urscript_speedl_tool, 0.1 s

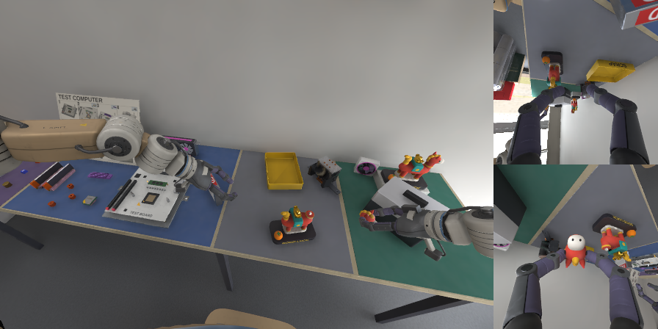R 346 488 279, -31 77 56, -87 0 -48, 26, tips 0 -21 145, 0 21 146. L -47 457 359, 64 74 20, -28 -2 96, 34, tips 0 26 146, 0 -25 146. Base. Camera 659, 0 71 71, 100 0 0

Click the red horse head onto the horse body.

speedl(in_tool([-0.078, 0.058, 0.054, -0.46, 0.00, -0.54]), a=5) # right
rq_move(233) # right
set_thumb([0.000, 0.000, 0.000]) # right
set_index([0.000, 0.000, 0.000]) # right
speedl(in_tool([0.000, 0.000, 0.000, 0.00, 0.00, 0.00]), a=5) # left
rq_move(185) # left
set_thumb([0.000, 0.000, 0.000]) # left
set_index([0.000, 0.000, 0.000]) # left
set_base([0.000, 0.000, 0.00])
